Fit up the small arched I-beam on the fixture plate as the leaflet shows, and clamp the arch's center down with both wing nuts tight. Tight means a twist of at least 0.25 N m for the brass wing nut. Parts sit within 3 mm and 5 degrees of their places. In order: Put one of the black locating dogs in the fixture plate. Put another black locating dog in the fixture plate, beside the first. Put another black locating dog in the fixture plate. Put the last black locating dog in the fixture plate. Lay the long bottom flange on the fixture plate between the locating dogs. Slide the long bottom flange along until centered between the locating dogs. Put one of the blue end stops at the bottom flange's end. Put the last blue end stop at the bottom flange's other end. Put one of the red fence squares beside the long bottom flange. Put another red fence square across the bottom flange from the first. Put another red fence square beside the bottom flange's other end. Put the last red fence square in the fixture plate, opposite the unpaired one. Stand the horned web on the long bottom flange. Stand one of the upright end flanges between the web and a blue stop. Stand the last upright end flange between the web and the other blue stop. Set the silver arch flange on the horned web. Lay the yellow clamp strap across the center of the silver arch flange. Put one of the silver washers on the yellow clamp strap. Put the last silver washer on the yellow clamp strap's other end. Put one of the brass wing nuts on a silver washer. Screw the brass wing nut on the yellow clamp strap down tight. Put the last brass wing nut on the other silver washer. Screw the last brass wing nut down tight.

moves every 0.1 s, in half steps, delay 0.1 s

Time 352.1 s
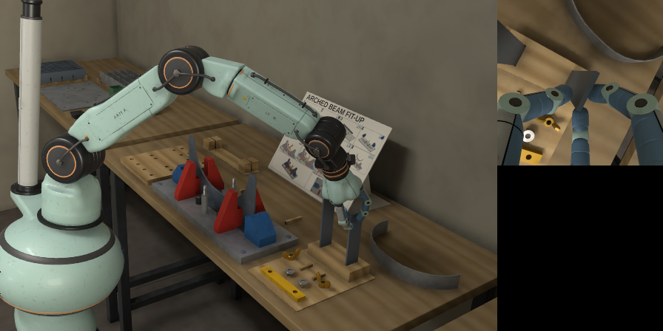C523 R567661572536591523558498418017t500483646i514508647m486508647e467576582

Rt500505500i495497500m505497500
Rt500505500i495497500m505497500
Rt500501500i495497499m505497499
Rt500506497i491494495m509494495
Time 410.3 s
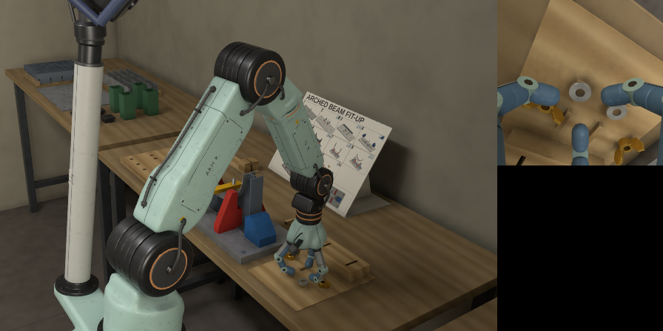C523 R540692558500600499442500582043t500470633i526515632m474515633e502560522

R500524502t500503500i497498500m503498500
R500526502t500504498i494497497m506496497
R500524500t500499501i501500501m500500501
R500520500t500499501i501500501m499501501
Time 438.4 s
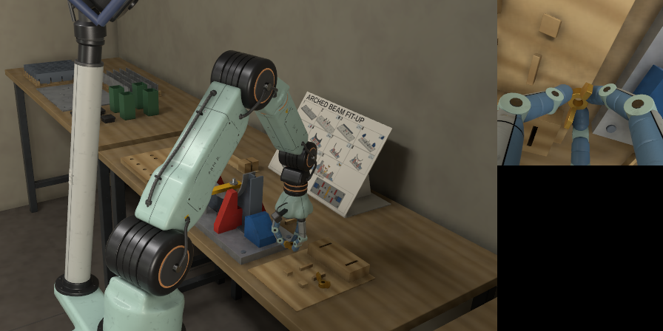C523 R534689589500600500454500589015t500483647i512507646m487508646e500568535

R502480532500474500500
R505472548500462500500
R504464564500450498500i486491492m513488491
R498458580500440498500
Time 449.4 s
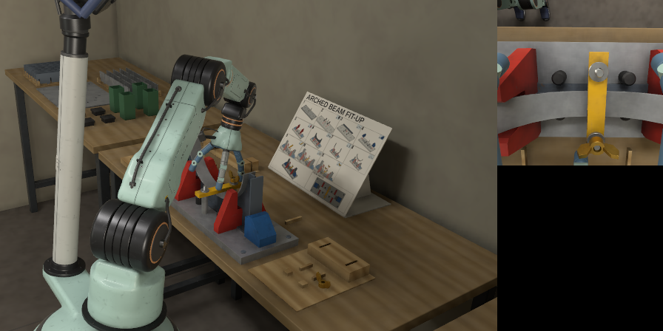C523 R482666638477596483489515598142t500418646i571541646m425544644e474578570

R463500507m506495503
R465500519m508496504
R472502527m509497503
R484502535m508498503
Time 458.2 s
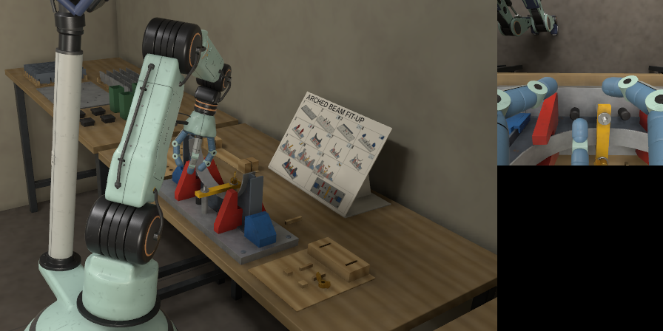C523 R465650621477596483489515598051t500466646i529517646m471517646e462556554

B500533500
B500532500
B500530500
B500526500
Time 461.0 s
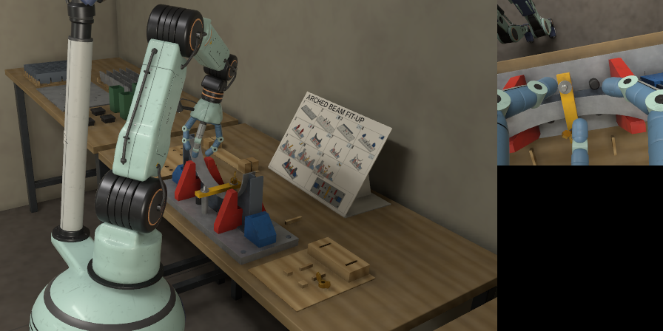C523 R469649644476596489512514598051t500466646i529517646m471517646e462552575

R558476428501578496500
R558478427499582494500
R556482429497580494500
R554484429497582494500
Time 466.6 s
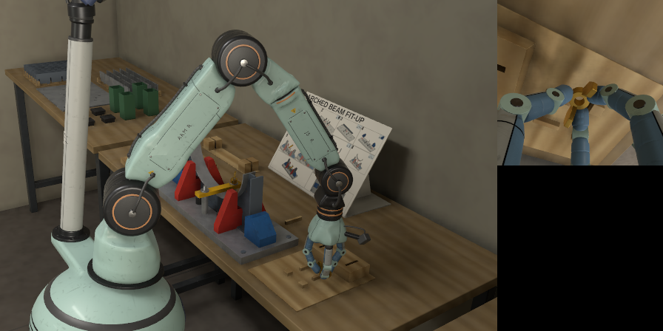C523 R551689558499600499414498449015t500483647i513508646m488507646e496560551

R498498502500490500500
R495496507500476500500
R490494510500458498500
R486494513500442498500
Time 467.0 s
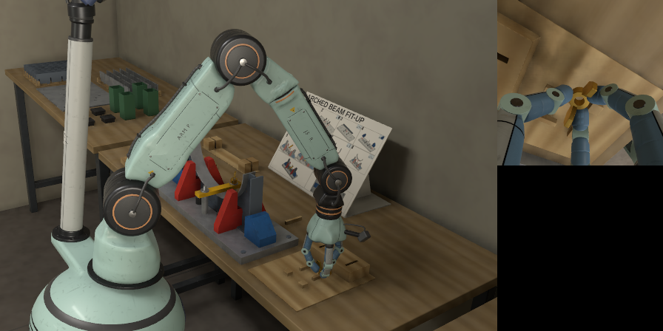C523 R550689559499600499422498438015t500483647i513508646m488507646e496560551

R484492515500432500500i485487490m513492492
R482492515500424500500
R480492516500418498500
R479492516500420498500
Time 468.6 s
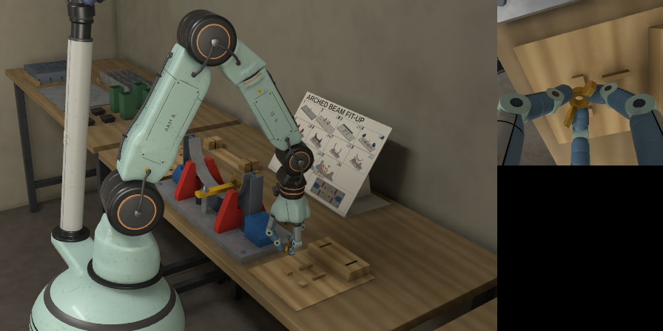C523 R530682572500600503600500492015t500483647i514507646m488507645e480551554

R464490515500418502500
R462490515500418502500
R462490517500420500500
R458488518500418502500t500515493m511492494
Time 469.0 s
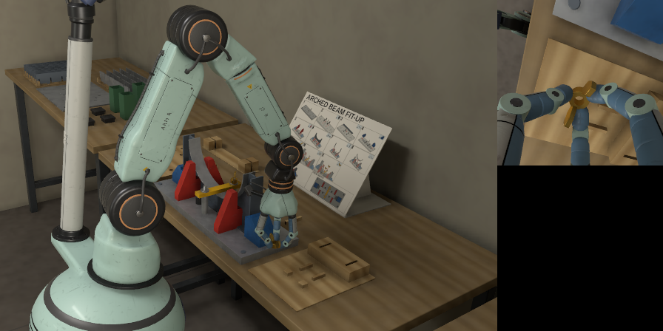C523 R522680576498600502586501551015t500483647i514507646m488507645e475549553

R455488518500420502500
R453486519500420502500
R449484521500418502500
R446482526500420502500
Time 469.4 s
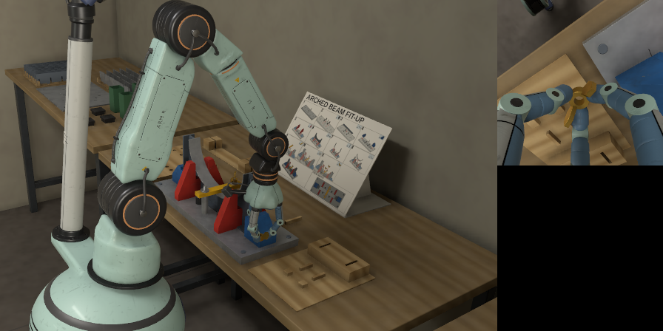C523 R512677580496600501540501592015t500483647i514507646m488507646e469547553

R443482531498420500500
R441480535498420500500
R439478544498418502500
R440478551500420502500
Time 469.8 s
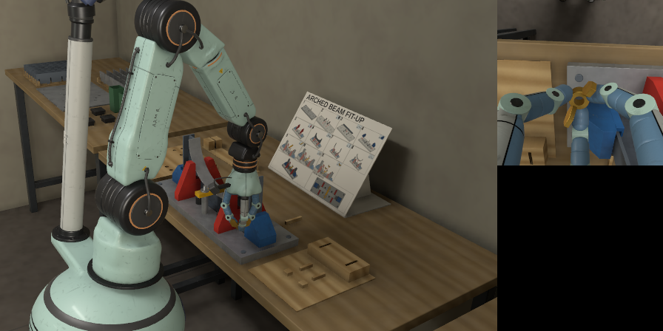C523 R499673587497600497479502598015t500483647i514507646m488507646e461545551

R442478563500420502500
R446476571498420502500
R451478580498420502500
R457482589500420502500
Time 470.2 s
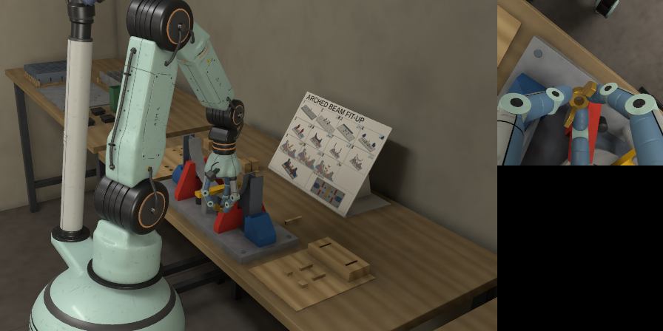C523 R487668601499600494426503568015t500483647i514507646m488507646e457544551

R462484594500420502500
R464486594500420502500t501515492m510492494
R471492589500420500500
R475496586500418500500
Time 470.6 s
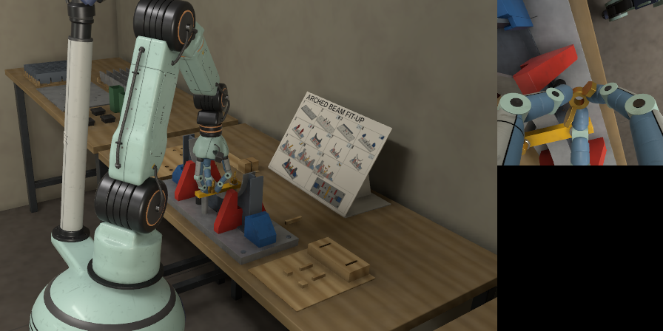C523 R479665621502600493401503513015t500483647i514507646m488507646e458546560

R479502577500420500500
R483508566502424500500
R489514549502428500500
R494518532502438500500
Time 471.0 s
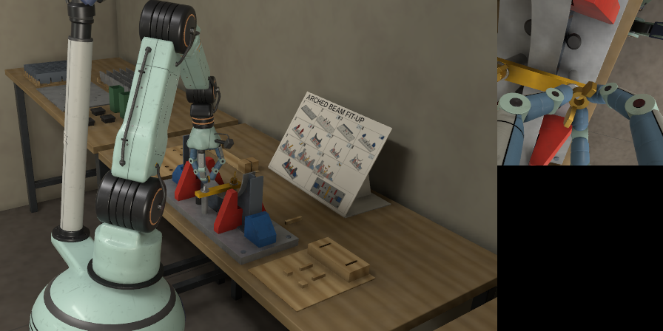C523 R475666637506600495411503455015t500483647i514507646m488507646e459550571

R497518517502456500500
R497512507502472500500
R498506502500486500500
R500502500
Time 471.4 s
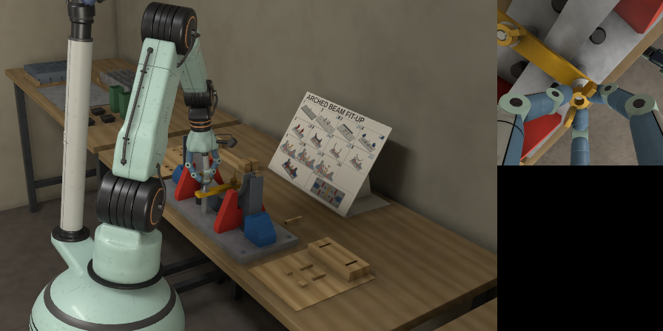C523 R474669640507600497428503430015t500483647i514507646m488507646e459552575

hold
R500500500502500500500
hold
Rt501516492m509493495
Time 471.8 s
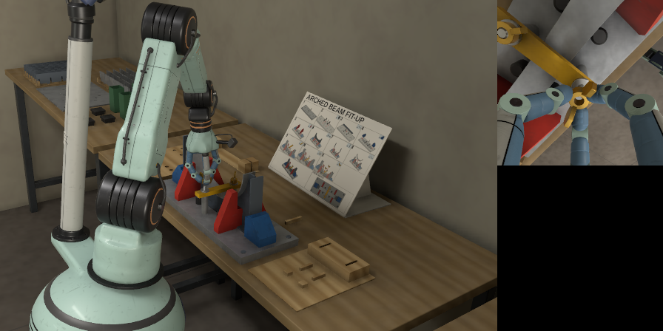C523 R474669640508600498429504430015t500483647i514507646m488507646e459552575

hold
R499508496498500500500
R499514494498502502500
R499518496
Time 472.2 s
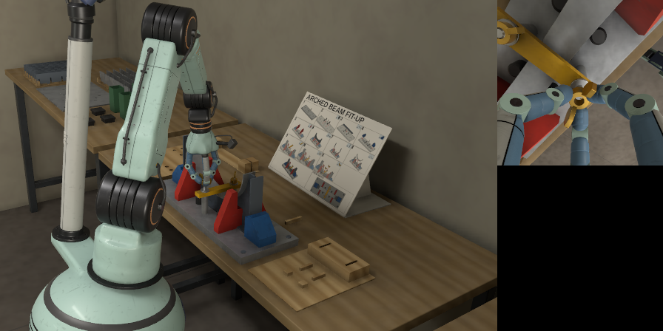C523 R474670640507600497429503430015t500483647i514507646m487507646e459552576

R500518500500504500500
R500512502500518500500
R500504500500540500500
R500500500500568500500
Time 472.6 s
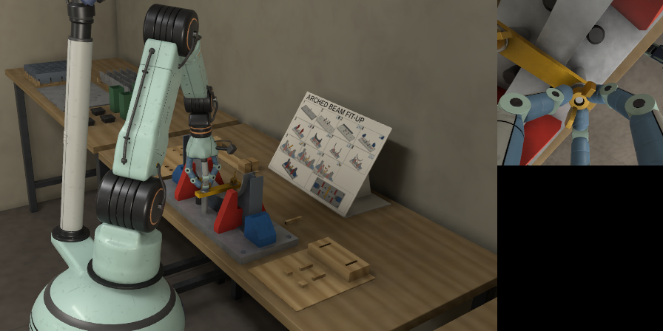C523 R474673640506600496422503437015t500483647i514507646m488508646e459553578

R500500502500590500500
R500500502500598500500t501514493i487491492m506491496
R502500502500600500500t501512494i488493493m504491497
R502500502500602500500t501514494i487492493m505489496
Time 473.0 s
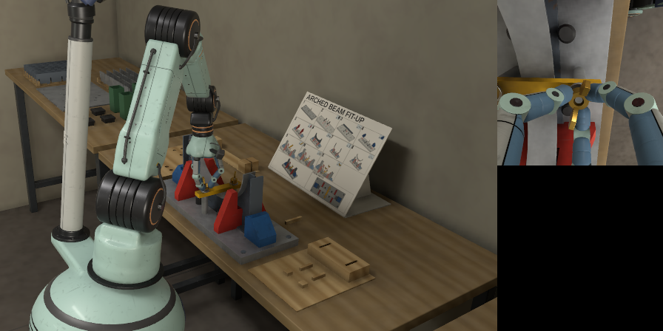C523 R474673640503600493400503499015t500483646i514505646m488509646e460554579

R502500502500602500500t501516492i485491491m507488494
R502500500500604500500t501516492i485490491m509487494
R502500500500600500500t501515492
R502500500500582500500t501515493i485490491
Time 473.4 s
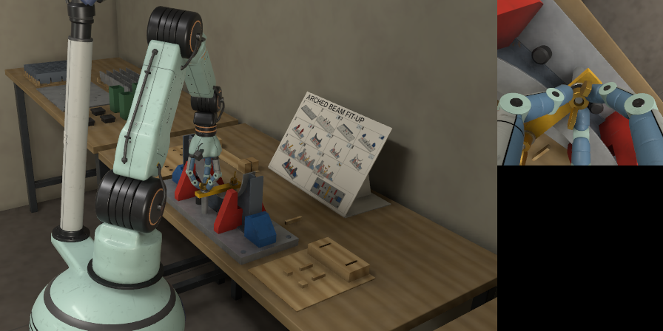C523 R474673640498600493428504569015t500483646i514506646m488509646e461555580

R502500500500562500500
R502500500498534500500
Rt501514494i487492493m506488495
Rt501512495i489493494m505490496
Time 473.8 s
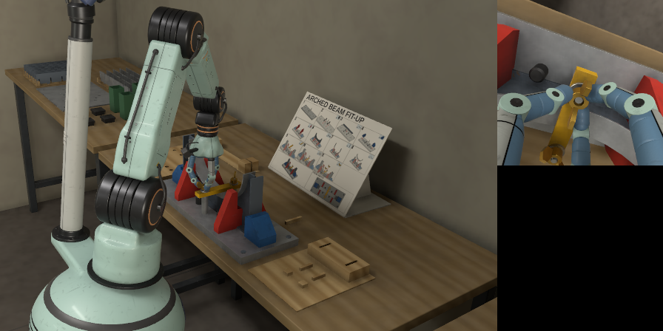C523 R474673640496600493459504591015t500483647i514506646m488509647e462555580

Rt501514493i487492492m507488494
Rt500497499i504502500m496502500
Rt500494500
Rt500488503i508505503m492505503
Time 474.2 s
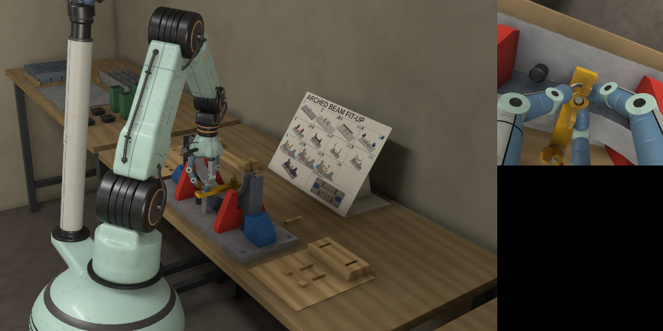C523 R474673640496600493458505591018t500481646i515507646m487510646e462555580

Rt500488503i508505503m491504503
Rt500488503i508505503m491503503
Rt500488502i508505502m491504502
Rt500488501i508505502m491504502
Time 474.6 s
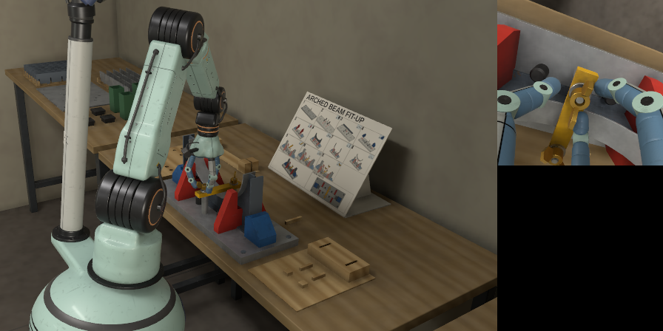C523 R474673640496600493458505591042t500467650i524512649m477514650e462555580

Rt500487501i508506502m491505502
Rt500487500i508506501m491505501
Rt500487500i508506501m491505501
Rt500487500i509505501m491505501
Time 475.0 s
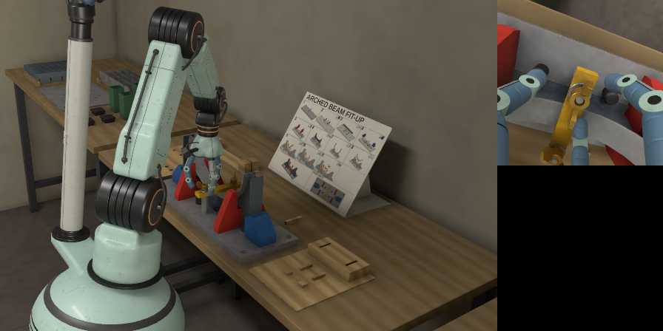C523 R474673640496600493458505591065t500453651i532518651m468519652e462555580

Rt500487498i509505500m491505500
Rt500488498i509505500m491505500
R498500500t500503498i502501494m498501494
R489494498500502500500t500503497i509506495m491505495
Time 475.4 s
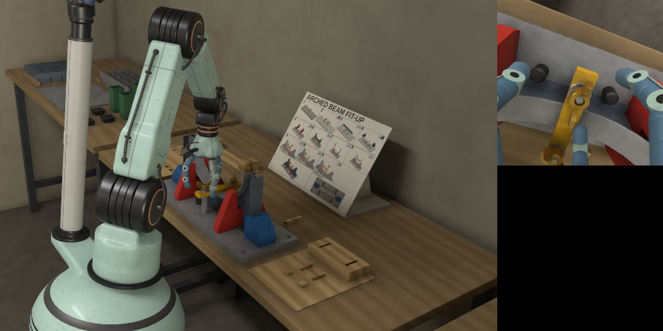C523 R474673640496600493458505591094t500436649i544525652m456525652e462555580

R479484496500504500500t500492497i519511495m481511495
R464474492495510505500t500479499i528516498m473516498
R453470488491518508500i521512499
R445466486488526510500m489506499
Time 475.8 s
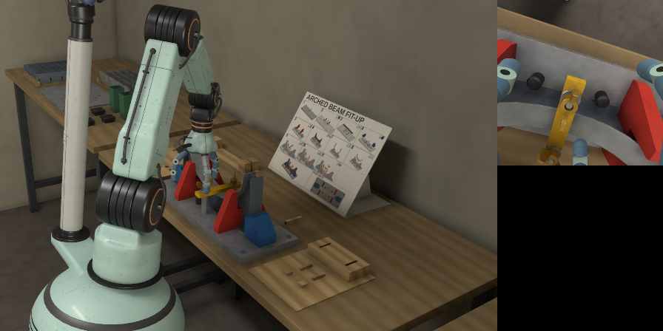C523 R468669639494599491464506593134t500425647i565538647m435538647e460553578

R441466486486528513500t500495499
R452472492488526514500t500497499
R469480496490524514500t500499499
R489498496494518509500
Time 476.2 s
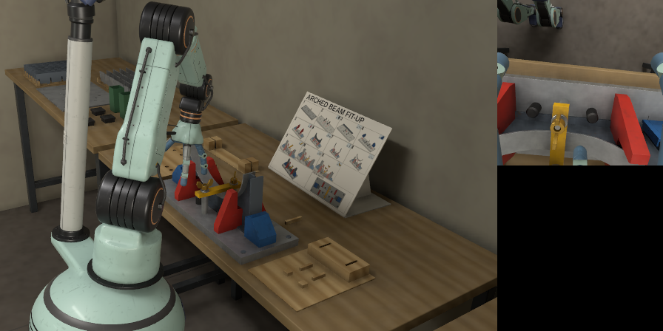C523 R456662636483597485482512598142t500417647i571541647m429541646e458552575

R505516495495512507500
R509524492
R509524492498502502500
R505514495
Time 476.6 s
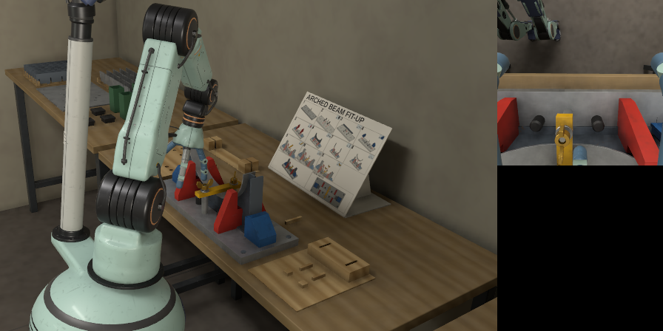C523 R457665635477596483489514598142t500418646i571541647m429541646e459553577

hold
hold
R511500502
R520502500
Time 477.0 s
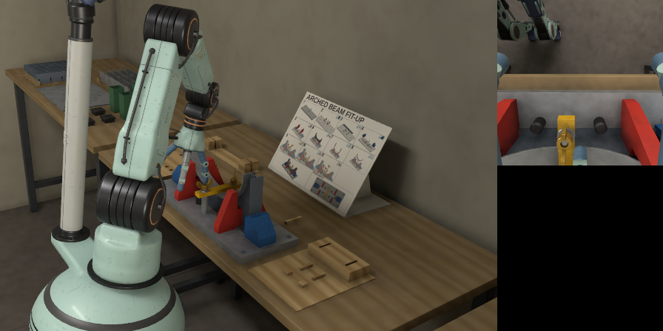C523 R457666634477596483489514598142t500418646i571541647m429541646e460553578

R527502493
R529500482
R524500473
R514500465
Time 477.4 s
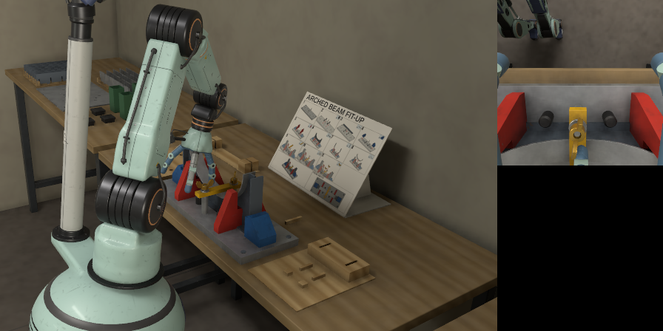C523 R463667632477596484489514598142t500418646i571541647m431542647e461553577

R501500463
R489500463m498497500
R476500470
R468500479m500495501
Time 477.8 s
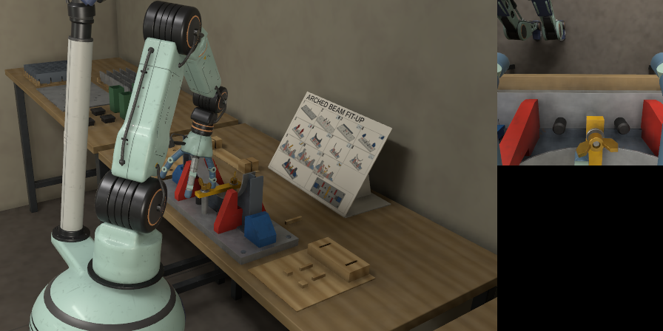C523 R462667625477596484489514598142t500418646i571541647m427544645e461551572

R462500493m502495502
R462500505m504495503
R466500516m506496503
R472500525m508497503
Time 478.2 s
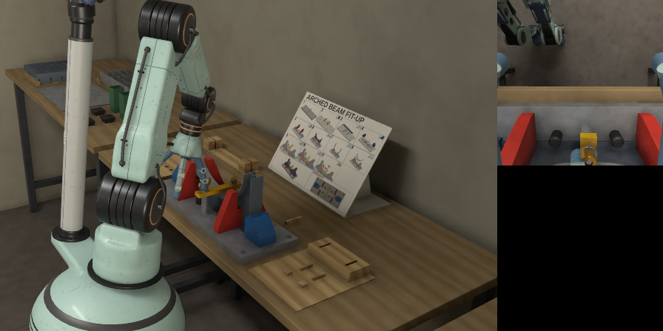C523 R455667624477596484489514598142t500418646i571541647m424539645e458549570

R484502533
R495500540m505500502
R509500539m503503501
R522502533
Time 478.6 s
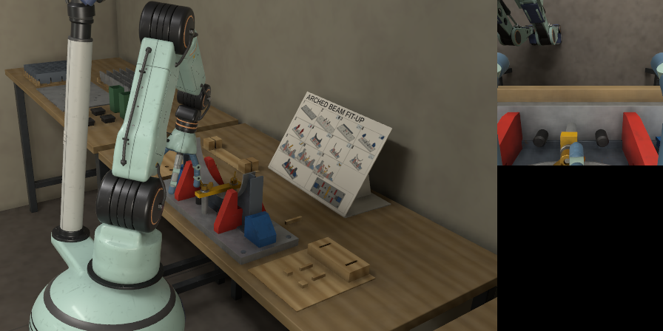C523 R452667631477596483490515598142t500418646i571541647m431534649e458551575

R532502521m499506499
R537500512m497508497
R538500499m495508497
R534502486m493506496
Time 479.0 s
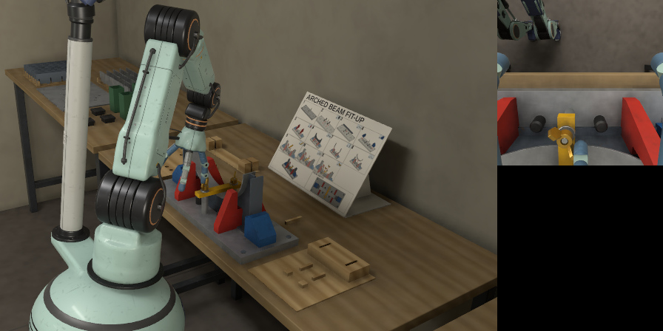C523 R459667635477596483489514598142t500418646i571541647m435540649e460553578

R528500475m493503497
R518500466m494502497
R505500462m495500498
R493500463m496499499
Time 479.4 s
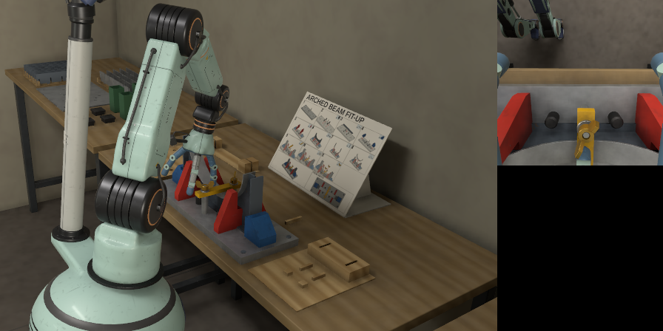C523 R464667629477596484489514598142t500418646i571541647m430547645e462552575

R482500469
R473500474m499496501
R465500484m502494502
R461500497m504492503
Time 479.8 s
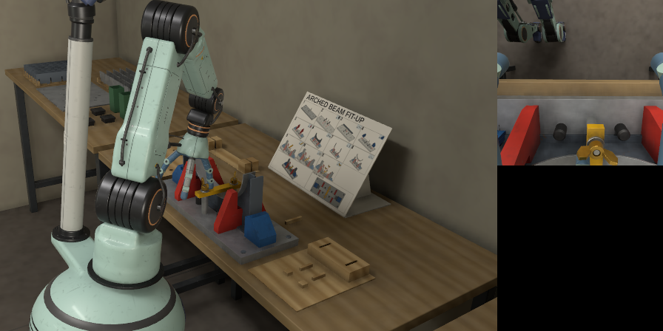C523 R460667623477596484489514598142t500418646i571541647m423548643e460550570

R463500511m506491504
R467500522m508492505
R477502533m509495505
R489502539m508497503
